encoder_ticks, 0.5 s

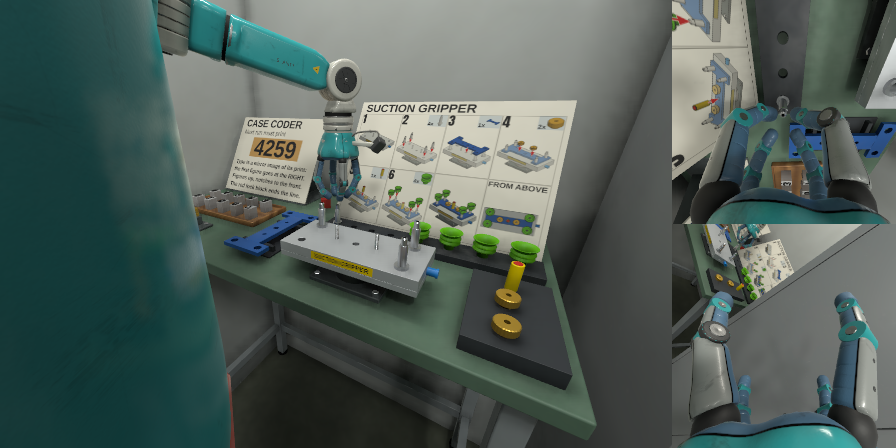R joints 19 35 20 121 101 -78 48, 420 -252 300, 39 91 -17, 91 -36 20, 126, tips 0 -73 123, 72 0 123, 0 72 123, -72 0 123. L joints 51 90 -64 88 -83 75 -97, 415 558 84, -1 0 -100, -28 -96 1, 24, tips 0 19 123, 19 0 123, 0 -19 123, -19 0 123. Torso joints 506. Base. Head 59 23. Camera 124 79 255, 47 79 -40, 86 -52 0
2259,2452,2276,3423,3198,1163,2593,126,0,-73,123,72,0,123,0,72,123,-72,0,123,2632,3070,1316,3046,1105,2897,946,24,0,19,123,19,0,123,0,-19,123,-19,0,123,506,0,0,2048,2719,2315

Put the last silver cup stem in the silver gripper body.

2259,2452,2276,3423,3198,1163,2594,126,0,-73,123,72,0,123,0,72,123,-72,0,123,2624,3062,1312,3037,1098,2884,943,25,0,19,123,19,0,123,0,-19,123,-19,0,124,506,0,0,2048,2719,2315
